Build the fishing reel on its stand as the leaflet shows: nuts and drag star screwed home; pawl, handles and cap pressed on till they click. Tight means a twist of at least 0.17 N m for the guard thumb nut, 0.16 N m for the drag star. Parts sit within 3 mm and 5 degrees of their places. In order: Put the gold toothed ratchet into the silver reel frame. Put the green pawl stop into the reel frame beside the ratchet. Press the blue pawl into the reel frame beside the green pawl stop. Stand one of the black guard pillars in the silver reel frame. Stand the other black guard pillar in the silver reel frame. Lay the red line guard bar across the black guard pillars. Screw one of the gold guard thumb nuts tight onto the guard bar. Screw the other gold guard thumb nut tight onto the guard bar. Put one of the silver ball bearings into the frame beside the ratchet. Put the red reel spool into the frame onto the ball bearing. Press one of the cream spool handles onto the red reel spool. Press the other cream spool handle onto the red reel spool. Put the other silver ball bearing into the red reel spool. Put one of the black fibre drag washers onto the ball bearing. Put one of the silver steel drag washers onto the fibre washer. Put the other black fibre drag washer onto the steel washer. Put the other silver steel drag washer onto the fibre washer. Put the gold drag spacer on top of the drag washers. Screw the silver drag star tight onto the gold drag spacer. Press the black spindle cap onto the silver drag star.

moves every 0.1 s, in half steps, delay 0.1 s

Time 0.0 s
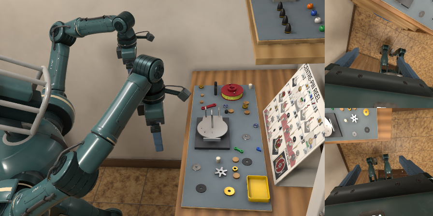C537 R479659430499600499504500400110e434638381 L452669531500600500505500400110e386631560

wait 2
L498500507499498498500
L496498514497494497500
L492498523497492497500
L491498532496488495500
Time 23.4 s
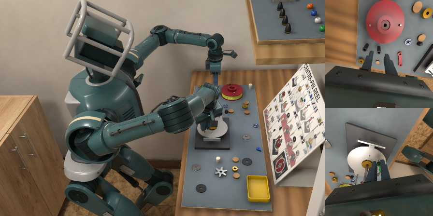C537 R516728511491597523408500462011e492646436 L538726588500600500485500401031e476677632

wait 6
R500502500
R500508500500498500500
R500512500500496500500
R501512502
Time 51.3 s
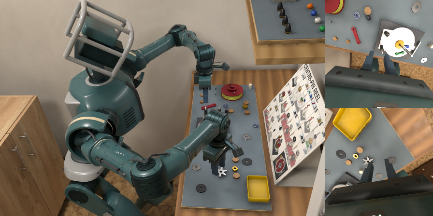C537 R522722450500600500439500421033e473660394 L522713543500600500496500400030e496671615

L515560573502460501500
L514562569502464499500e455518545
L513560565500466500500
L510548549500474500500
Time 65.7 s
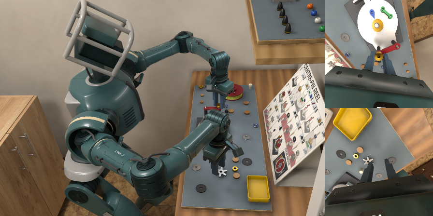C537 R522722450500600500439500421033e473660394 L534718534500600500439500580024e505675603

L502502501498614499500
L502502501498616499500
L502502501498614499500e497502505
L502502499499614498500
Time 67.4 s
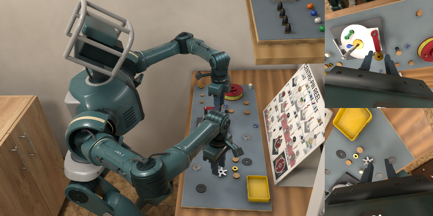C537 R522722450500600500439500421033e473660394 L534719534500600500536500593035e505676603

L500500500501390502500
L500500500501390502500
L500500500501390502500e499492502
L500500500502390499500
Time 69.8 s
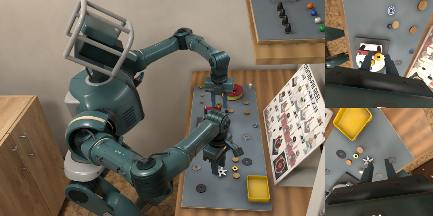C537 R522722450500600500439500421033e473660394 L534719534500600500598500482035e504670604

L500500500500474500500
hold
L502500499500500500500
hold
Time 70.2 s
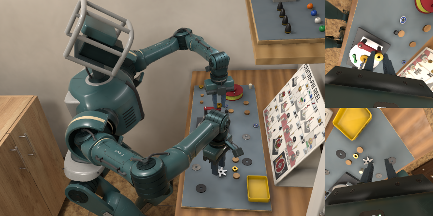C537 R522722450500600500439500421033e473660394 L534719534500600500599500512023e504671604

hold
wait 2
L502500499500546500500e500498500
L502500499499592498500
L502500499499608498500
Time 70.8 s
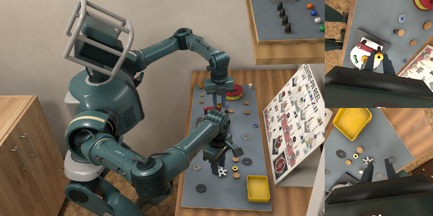C537 R522722450500600500439500421033e473660394 L534719534500600500599500489023e504671603

L502500499499610498500e500502500
L502500499499608498500
L502500499499608498500
L502500499498610499500
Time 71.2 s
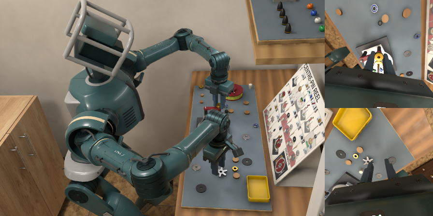C537 R522722450500600500439500421033e473660394 L534719534500600500559501419023e505672603

L502500499498610499500e499502502
L502500499498608499500
L502500499498608499500
L502500499498610499500e499500502
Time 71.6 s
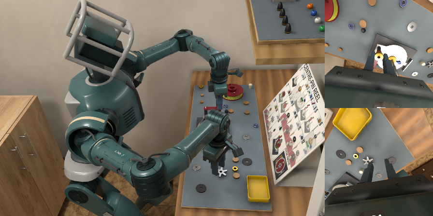C537 R522722450500600500439500421033e473660394 L534719534499600500490500400023e505672603

L502500499498610499500
L502500499498608499500
L502500499498608499500
L502500499498608499500
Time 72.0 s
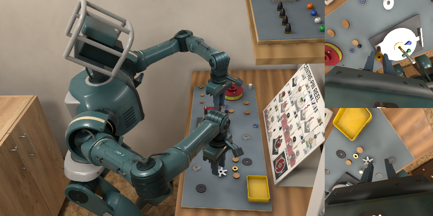C537 R522722450500600500439500421033e473660394 L534719534500600500414500449023e505674603

L502500499499608498500e500500500
L502500499499608498500
L502500499498608501500
L502500499499610498500e500502500
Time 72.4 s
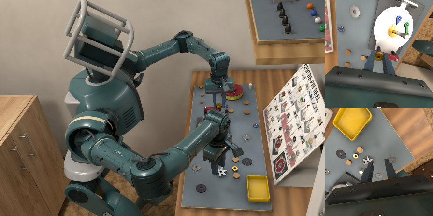C537 R522722450500600500439500421033e473660394 L534719534499600500404499528023e505675603

L502500499499610498500
L502500499498608499500
L502500499498606499500e497500505
L502500499498608499500
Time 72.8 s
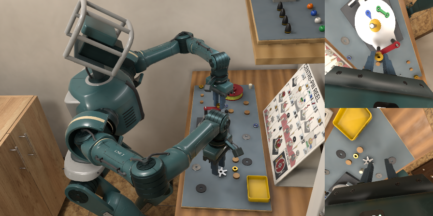C537 R522722450500600500439500421033e473660394 L534719534499600500456499590023e505675603

L502500499498610499500
L502500499498608499500
L502500499498608499500e499502502
L502500499498608499500
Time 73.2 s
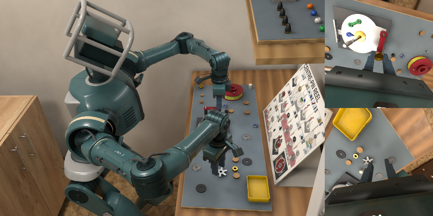C537 R522722450500600500439500421033e473660394 L534719534499600501527499596023e505676603

L502500499498602499500
L500500500498568499500
L500500500498532501515
L500500500498512501512
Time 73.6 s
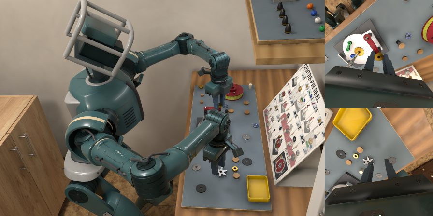C537 R522722450500600500439500421033e473660394 L534719534500600500584500555023e505677603

hold
hold
L500500500500500500500
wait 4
L500500500500454500500e499492502
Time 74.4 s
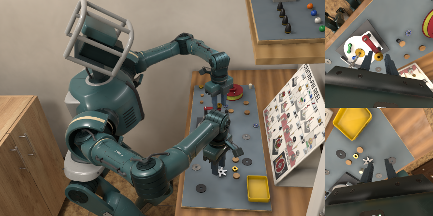C537 R522722450500600500439500421033e473660394 L534719534500600500585500552035e505677603

L500500500500408500500
L500500500500392500500
L500502500501392502500
L500500500501392502500e499494502
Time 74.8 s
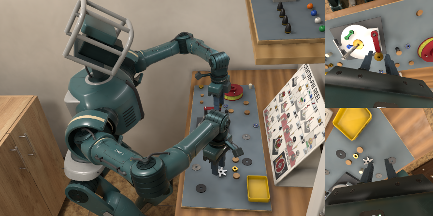C537 R522722450500600500439499421033e473660394 L534719534500600500536500593035e505676603

L500500500502390501500
L500500500502390499500
L500502500500392500500
L500500500500390500500e498494501
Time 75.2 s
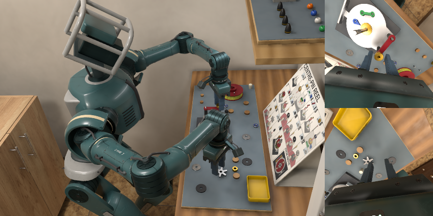C537 R522722450500600500439500421033e473659394 L534719534500600500455500589035e505676603

L500500500501392502500
L500498500501390502500
L500496500500390500500
L500500500500390500500e500492500
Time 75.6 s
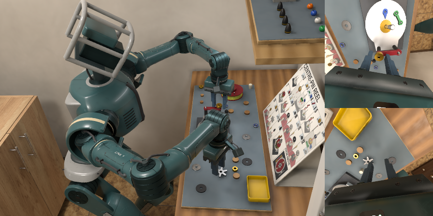C537 R522722450500600500439500421033e473661394 L534719534500600500404500526035e505675603

L502502499501392502500
L500502500501392502500
L500500500501390502500
L500498500500390500500e498490501
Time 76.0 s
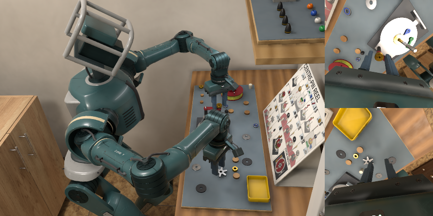C537 R522722450500600500439500421033e473660394 L534719534500600500415500447035e505674603

L500500500500390500500
L500500500501390502500
L500498500501392502500
L500500500501390502500
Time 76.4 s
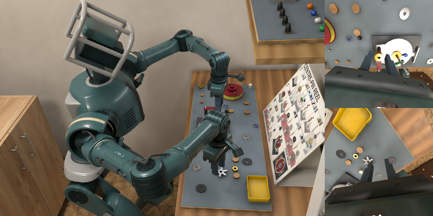C537 R522722450500600500439500421033e473661394 L534719534500600500473500404035e504673603

L500500500500392500500e500494500
L500500500500392500500
L498500501500392500500
L500502500501390502500e499490498
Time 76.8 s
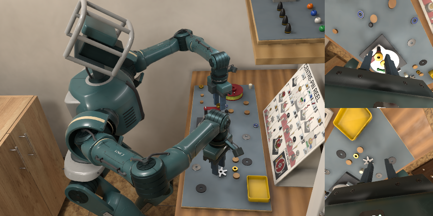C537 R522722450500600500439500421033e473660394 L534719534500600500553500415035e504672603

L500500500501390502500
L500498500500392500500
L500500500500398500480
L500500500501434502500
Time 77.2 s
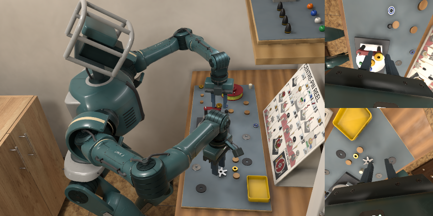C537 R522722450500600500439500421033e473661394 L534719534500600500600500492035e504671604

L500500500501476502500
L500500500500496500500
hold
hold
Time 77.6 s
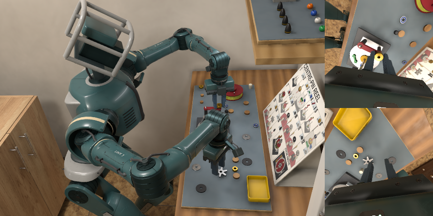C537 R522722450500600500439500421033e473661394 L534719534499600500599501512024e504671604

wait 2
L502500499499546498500
L502500499499592498500e500498500
L502500499499606498500
L502500499499608498500
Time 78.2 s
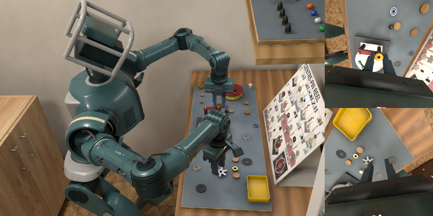C537 R522722450500600500439500421033e473660394 L534719534499600500591501459024e504671603

L502500499499610498500
L502500499499608498500
L502500499498608499500e499500502
L500500500498608499500
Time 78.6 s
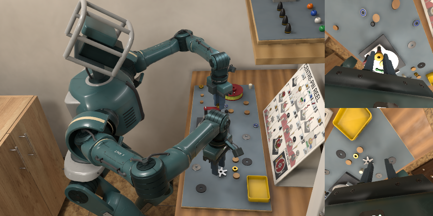C537 R522722450500600500439500421033e473660394 L534719534499600501540501408024e505672603

L500500500498606499500
L500500500499608498500
L500500500499608498500e500500500
L500500500498608499500
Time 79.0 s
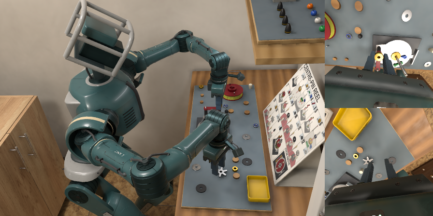C537 R522722450500600500439500421033e473660394 L534719534500600500451500413024e505673603

L500502500498608501500
L500502500500608500500
L500502500500608500500e500498500
L500502500500608500500
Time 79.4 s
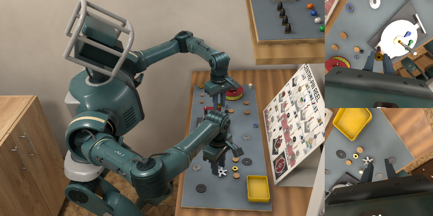C537 R522722450500600500439500421033e473660394 L534719534500600500403500477024e505674603

L500502500500608500500
L500502500498608499500
L500502500498608499500
L501502502500608500500e500502500
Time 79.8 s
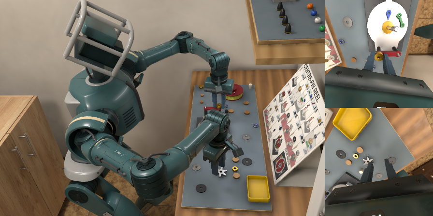C537 R522722450500600500439500421033e473660394 L534719534500600500417500556024e505675603

L502502501500608500500
L502502499499610498500
L502502499499608498500e500498500
L502502499499608498500
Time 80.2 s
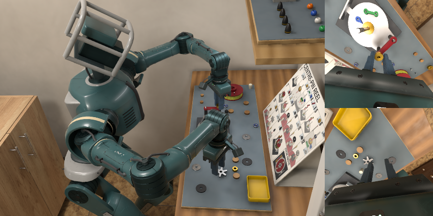C537 R522722450500600500439500421033e473660394 L534719534500600500475500597024e505676603

L502502499499610498500
L502502499498608499500
L502502499498608499500
L500502500498602499500e499500502
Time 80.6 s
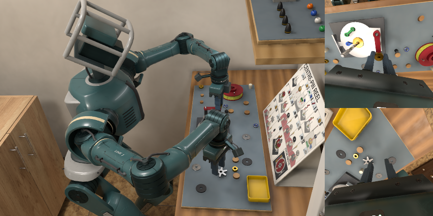C537 R522722450500600500439500421033e473660394 L534719534500600500554500584023e505676603

L500502500500570500500
L500502500500532500515
L500502500500512500511
hold
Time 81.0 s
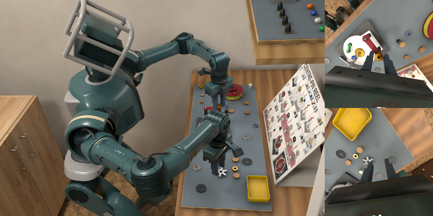C537 R522722450500600500439499421033e473660394 L534720534500600500585500553034e505676603

L500498500
hold
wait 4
L500500500500454500500
L500500500500408500500
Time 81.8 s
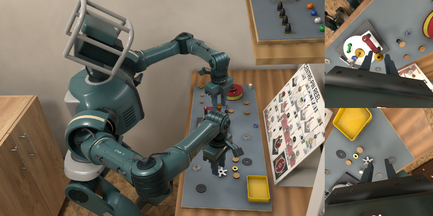C537 R522722450500600500439500421033e473660394 L534719534500600500582500557034e505676603

L500500500501392502500
L500500500501390502500e500496500
L500500500500392500500
L500500500502392499500
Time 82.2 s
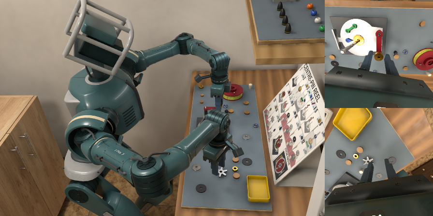C537 R522722450500600500439500421033e473659394 L534719534500600500515500599034e505676603

L500502500501392502500
Re501500502 L500500500501392502500e500494500
L500500500500390500500
L500498500500390500500
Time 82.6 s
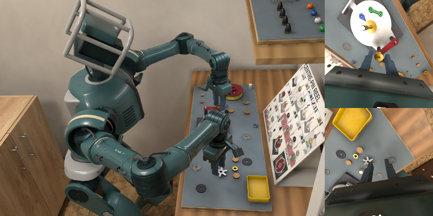C537 R522722450500600500439499421033e473659394 L534719534500600500437500578034e505676603

L500500500501390502500
L500502500501392502500e500496500
L500500500502392501500
L501500502502392501500
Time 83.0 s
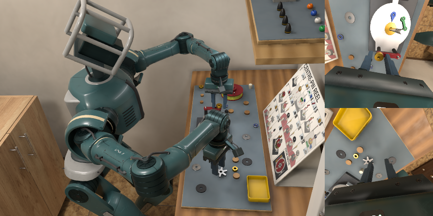C537 R522722450500600500439500421033e473659394 L534719534500600500400500505034e505675603

Re498500501 L500500500500392500500e498496501
L500500500500392500500
L500498500500392500500
L500500500500390500500
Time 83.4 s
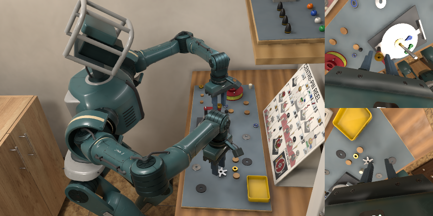C537 R522722450500600500439500421033e473659394 L534720534500600500422500438034e505675603

L500500500501390502500e499492502
Re499508496 L500500500501390502500
L500500500500392500500
L499500498500392500500
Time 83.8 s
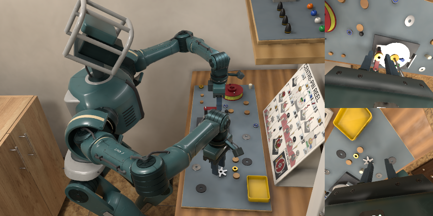C537 R522722450500600500439500421033e473660394 L534720534500600500504500400034e505674603

L500498500500392500500e499494502
L500502500501390502500
L500502500501390502500
L500500500501392502500
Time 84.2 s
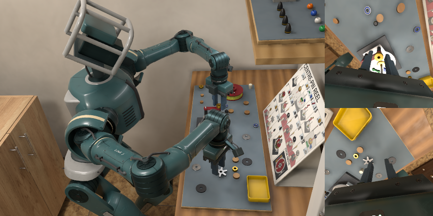C537 R522722450500600500439500421033e473660394 L534720534500600500577500436034e505674603

L500498500500392500500e499494502
L500500500500398500480
L500500500500436500500
L500502500500476500500
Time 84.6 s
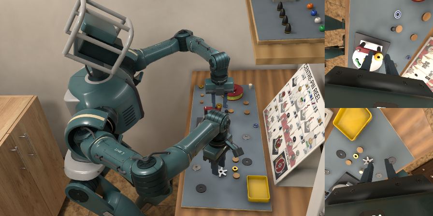C537 R522722450500600500439500421033e473659394 L534719534500600500600500501029e505673603

L502500499500494500500
hold
hold
L502500499500546500500
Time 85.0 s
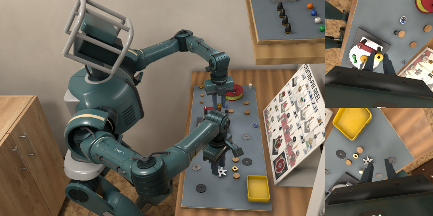C537 R522722450500600500439500421033e473659394 L534719534500600500599500512024e505673603

L502500499499592498500
L502500499499608498500
L502500499499610498500e500500500
L502500499499610498500
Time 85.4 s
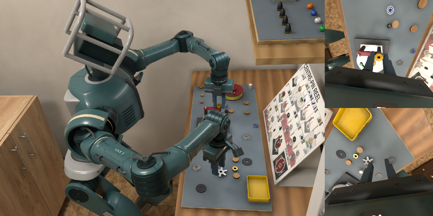C537 R522722450500600500439500421033e473659394 L534719534499600500586501449024e505674603

L500500500498608499500
L500500500498608499500
L500500500499608498500e497498505
L500500500499608498500
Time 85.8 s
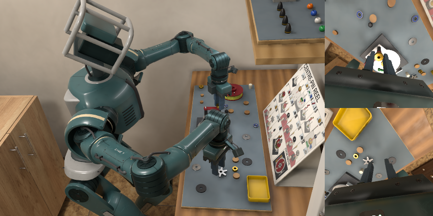C537 R522722450500600500439500421033e473659394 L534719534499600500531500405024e505675603

L500500500498610499500
L500500500498610501500
L500500500498608501500e500500500
L500502500498608501500
